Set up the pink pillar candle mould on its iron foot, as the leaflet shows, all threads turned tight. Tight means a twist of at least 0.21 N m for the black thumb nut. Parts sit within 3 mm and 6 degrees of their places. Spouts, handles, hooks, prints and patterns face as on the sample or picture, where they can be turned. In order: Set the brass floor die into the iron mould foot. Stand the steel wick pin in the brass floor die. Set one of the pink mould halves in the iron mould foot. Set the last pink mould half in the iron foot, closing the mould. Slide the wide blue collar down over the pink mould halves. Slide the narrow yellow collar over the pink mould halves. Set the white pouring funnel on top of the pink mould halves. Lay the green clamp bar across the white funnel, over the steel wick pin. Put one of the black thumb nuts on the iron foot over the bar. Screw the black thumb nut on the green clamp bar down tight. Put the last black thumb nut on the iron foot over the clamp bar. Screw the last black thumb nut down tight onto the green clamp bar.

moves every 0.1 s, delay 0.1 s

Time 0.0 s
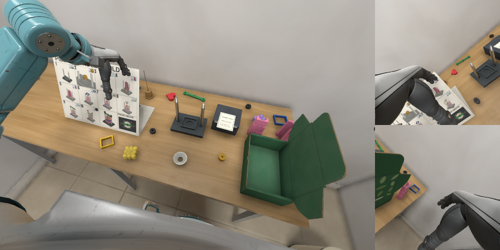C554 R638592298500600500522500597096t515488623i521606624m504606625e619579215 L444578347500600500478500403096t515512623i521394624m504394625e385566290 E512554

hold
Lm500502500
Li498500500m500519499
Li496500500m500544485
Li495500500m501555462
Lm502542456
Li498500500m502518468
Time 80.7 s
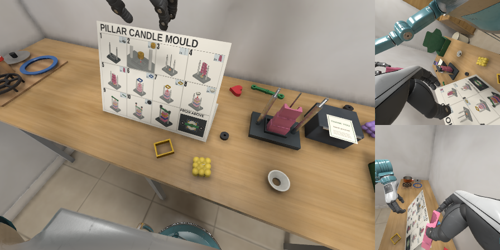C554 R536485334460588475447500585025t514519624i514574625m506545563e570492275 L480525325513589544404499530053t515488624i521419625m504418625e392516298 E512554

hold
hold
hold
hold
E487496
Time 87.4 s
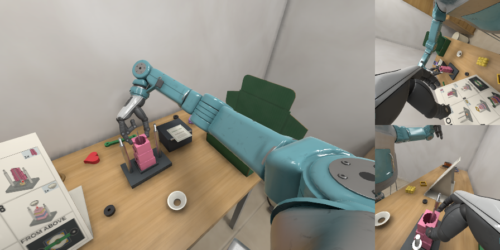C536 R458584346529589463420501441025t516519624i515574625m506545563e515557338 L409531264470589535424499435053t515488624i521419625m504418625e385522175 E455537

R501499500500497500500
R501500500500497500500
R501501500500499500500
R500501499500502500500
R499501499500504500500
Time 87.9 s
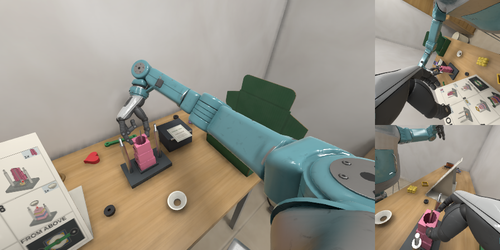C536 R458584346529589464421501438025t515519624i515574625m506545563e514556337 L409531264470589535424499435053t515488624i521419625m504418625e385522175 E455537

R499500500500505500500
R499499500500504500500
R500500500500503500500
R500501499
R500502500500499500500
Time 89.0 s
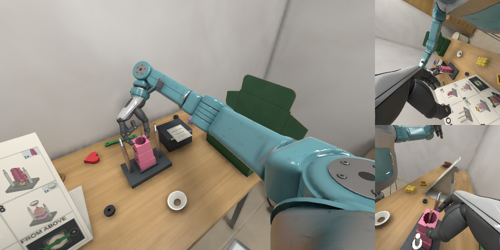C536 R458585346528589463419501441025t514519624i515574625m506545563e515557338 L409531264470589535424499435053t515488624i521419625m504418625e385522175 E455537

R500502500
R500505500501499500500t501516497i502484497
R500505500t500505499i500495499
Rt500499500i500501500
Rt500499500i500501500
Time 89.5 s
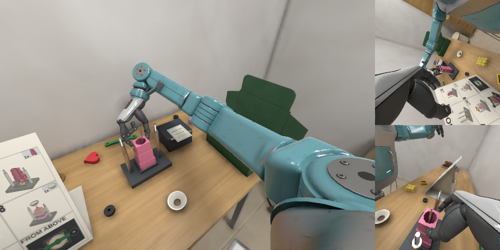C536 R458587346529589464420502440027t514518624i515575625m506545563e515558337 L409531264470589535424499435053t515488624i521419625m504418625e385522175 E455537

Rt500499500i500502500
Rt500498500i500502500
Rt500495500i500505500m500500502
Rt501495500i500503500m500499506
Rt501497500i500502500
Ri500501500m500500506
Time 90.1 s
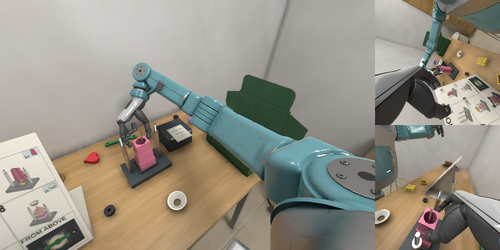C536 R458587346529589464420502440035t515513624i515580625m506544567e515558337 L409531264470589535424499435053t515488624i521419625m504418625e385522175 E455537

Rm500500506
Rt500501500
hold
Rm500500501
Rm500500501
hold
R500495500
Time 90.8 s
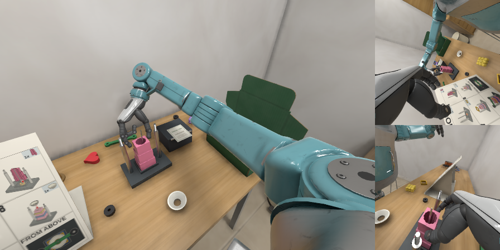C536 R458587346529589464420502440034t515513624i515581625m506544574e515558337 L409531264470589535424499435053t515488624i521419625m504418625e385522175 E455537

R500485500
R496483505501503500500e499484502
R489492514501509501500e495481501
R489501521502514500500
R494506521503517497500
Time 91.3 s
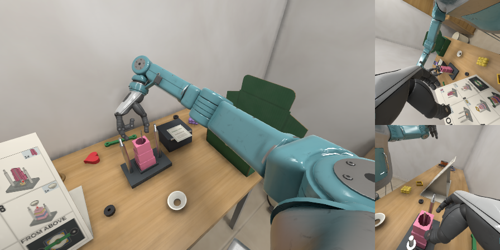C536 R455582350525589463415502447034t515513624i515581625m506544574e514553338 L409531264470589535424499435053t515488624i521419625m504418625e385522175 E455537

R500507519503518494500t500495500i500505500
R504507517503518492500t500489500i500511500
R505507517503517492500t500487500i500513500
R506507517502517492500
R507507517502518492500
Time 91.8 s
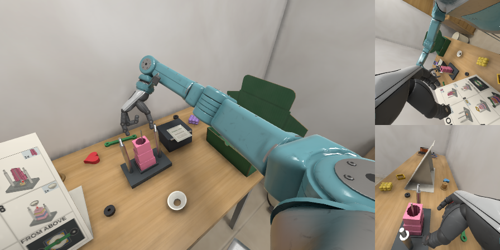C536 R456586359524588460404515476051t515502624i515592625m506544574e517552339 L409531264470589535424499435053t515488624i521419625m504418625e385522175 E455537

R508506517502518492500
R508506518503518493500
R508506518503518493500
R509506518502518494500
R509506519502518494500
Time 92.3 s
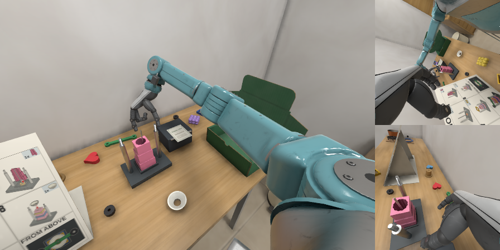C536 R460589369521587455405529512055t515499624i515594625m506544574e523552341 L409531264470589535424499435053t515488624i521419625m504418625e385522175 E455537

R509506519503518494500
R509505519503518495500
R510505519503519496500
R511505519503519496500
R511504520503519496500
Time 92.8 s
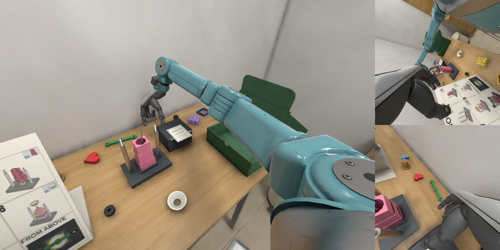C536 R464592378514587453416536541055t515499624i515594625m506544574e527552342 L409531264470589535424499435053t515488624i521419625m504418625e385522175 E455537

R511504520503519497500
R512504520503519497500
R513504520503519498500
R514503521504519498500e514498502
R514503521504519499500e514497503
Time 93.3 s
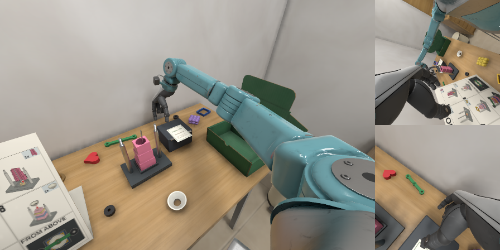C536 R470594388503589454438537569055t515499624i515594625m506544574e533553343 L409531264470589535424499435053t515488624i521419625m504418625e385522175 E455537

R514502521504519499500
R514502521504518500500
R515501521504518501500
R517501521504519501500
R517500521505519501500
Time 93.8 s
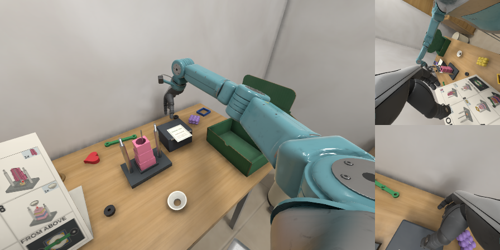C536 R478595400489592462465532588055t515499624i515594625m506544574e540552343 L409531264470589535424499435053t515488624i521419625m504418625e385522175 E455537

R517500521505519501500
R517499520505519502500
R518499521505518503500
R519499520506518503500
R519501519506518503500
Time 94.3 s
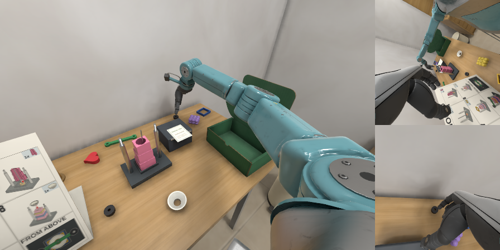C536 R487594411475594477496523597055t515499624i515594625m506544574e547553343 L409531264470589535424499435053t515488624i521419625m504418625e385522175 E455537

R520503518506518503500
R520506518505519503500
R521508518506519503500
R522509518506518503500
R522509518507517504500
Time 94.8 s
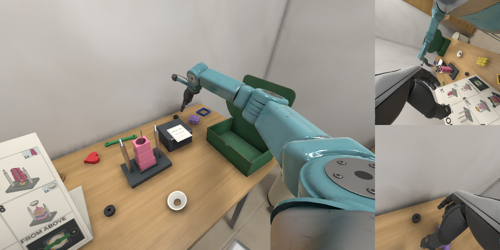C536 R497597422465594497528513595055t515499624i515594625m506544574e553555342 L409531264470589535424499435053t515488624i521419625m504418625e385522175 E455537

R523508517508517505500e511503499
R523508516508517505500e512502497
R524507516508517506500
R524507515509516506500
R525506515510516507500
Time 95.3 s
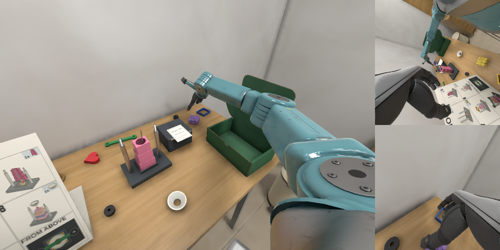C536 R510601432459588524557504582055t515499624i515594625m506544574e559558341 L409532264470589535424499435053t515488624i521419625m504418625e385522175 E455537

R525505514510515508500
R524505512510514508500
R523507510509512507500
R520509507508509506500
R515508505505506504500
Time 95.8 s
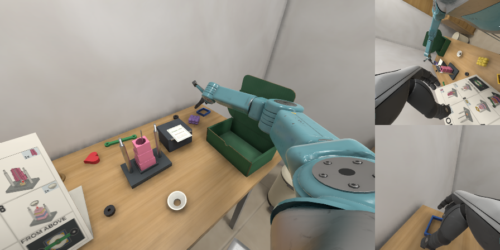C536 R521604439457577546573500568055t515499624i515594625m506544574e564560339 L409532264470589535424499435053t515488624i521419625m504418625e385522175 E455537

R508504502
hold
hold
hold
R500507500501500500500
R499513500
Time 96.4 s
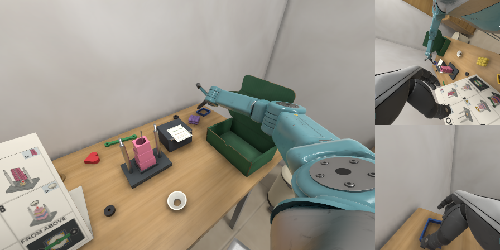C536 R524605440456575550576500565055t515499624i515594625m506544574e566561338 L409532264470589535424499435053t515488624i521419625m504418625e385522175 E455537

R500518500
R500518501
R500518500
R499516500
R500510500
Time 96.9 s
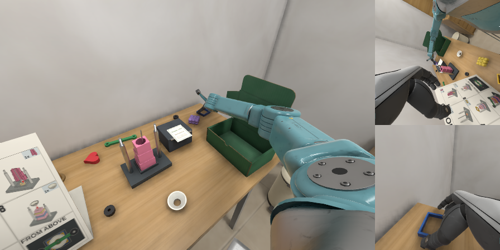C536 R524614440456574551576500565055t515499624i515594625m506544574e564565338 L409532264470589535424499435053t515488624i521419625m504418625e385522175 E455537

hold
hold
Rt500504500i500496500
Rt500506500i500494500
Rt500506500i500494500
Rt500506500i500494500
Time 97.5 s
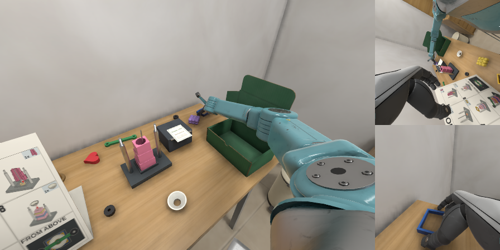C536 R524616440456574551576500565049t515503624i515590625m506544574e563566338 L409532264470589535424499435053t515488624i521419625m504418625e385522175 E455537

Rt500506500i500494500
Rt500505500i500494500
Rt500505500i500494500
Rt501506500i501494500
Rt501520498i502480498m500500497
Rt502534494i503468493
Rt503537492i504464491m500500497
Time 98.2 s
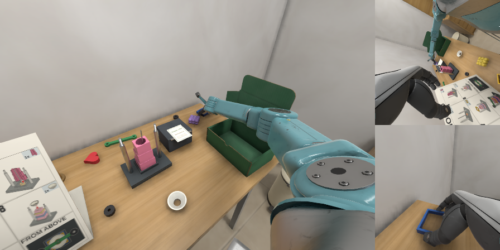C536 R524616440456574551576500565038t515510624i515582625m506544573e563566338 L409532264470589535424499435053t515488624i521419625m504418625e385522175 E455537

Rt503539491i504463490m500500497
Rm500500497
Rm500500497
Rm500500497
hold
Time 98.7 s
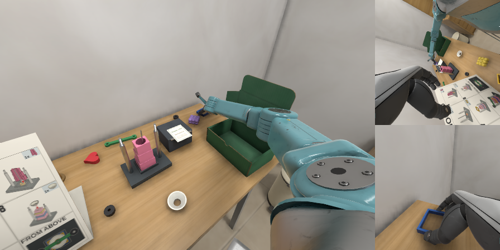C536 R524616440456574551576500565037t515511624i514582625m506544568e563566338 L409532264470589535424499435053t515488624i521419625m504418625e385522175 E455537

R499495500m500500497
R498485500499499500500
R491473500497497500500m500500497e502485504
R482464499494493499500
R476458497492489499500
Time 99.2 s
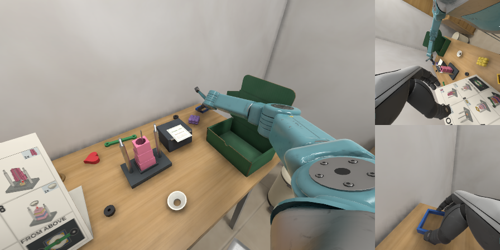C536 R520606440455576546573502569037t515511624i514582625m506544564e563561339 L409531264470589535424499435053t515488624i521419625m504418625e385522175 E455537

R472454493491486500500m500501499
R472452490492484501500
R473452487493483501500
R476453485494482501500
R480453482495481501500
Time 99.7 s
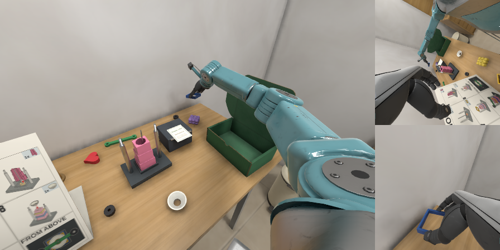C536 R507584434445581523553512584038t515511624i514582625m506545563e561554341 L409532264470589535424499435053t515488624i521419625m504418625e385522175 E455537

R484454479496480502500
R487455478497480503500
R489457477499480503500e505484500
R490458476500480503500
R492459474501481503500
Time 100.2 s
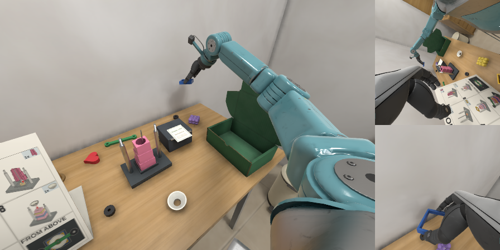C536 R499561422439579498520518596038t515511624i514582625m506545563e562546342 L409532264470589535424499435053t515488624i521419625m504418625e385522175 E455537

R494461474501481503500
R496462474502481503500
R496463473503480503500
R498465473504481503500
R499465472505481504500
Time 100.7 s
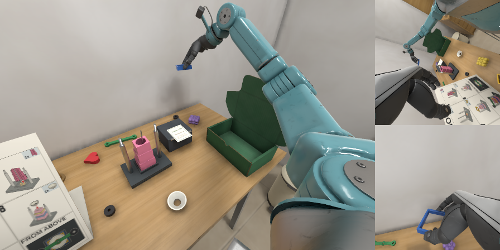C536 R496540407438576480485514598038t515511624i514582625m506545563e563541341 L409532264470589535424499435053t515488624i521419625m504418625e385522175 E455537

R501466472505482504500
R502469473506482504500
R503473476506484504500
R503479481504488503500
R502487488502492502500
